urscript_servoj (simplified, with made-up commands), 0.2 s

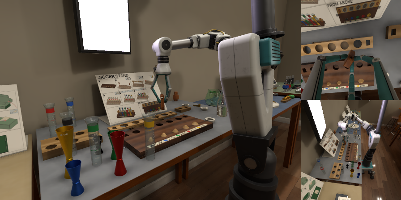R joints 123 39 -109 109 -72 81 20, 470 -84 115, 0 1 -100, -70 -71 -1, 13, tips 0 -18 199, 6 8 197, -6 8 197. Torso joints 250. Base. Camera -101 549 308, 71 -67 -21, -69 -72 -3
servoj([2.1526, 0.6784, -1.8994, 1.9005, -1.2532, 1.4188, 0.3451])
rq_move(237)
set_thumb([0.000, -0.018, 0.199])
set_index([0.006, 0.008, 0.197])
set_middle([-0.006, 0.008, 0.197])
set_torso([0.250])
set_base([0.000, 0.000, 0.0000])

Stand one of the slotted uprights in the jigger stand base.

servoj([2.1172, 0.5065, -1.8570, 1.8756, -1.2322, 1.3718, 0.3145])
rq_move(255)
set_thumb([0.000, -0.006, 0.196])
set_index([0.001, 0.000, 0.194])
set_middle([-0.001, 0.000, 0.194])
set_base([0.000, 0.000, -0.0002])
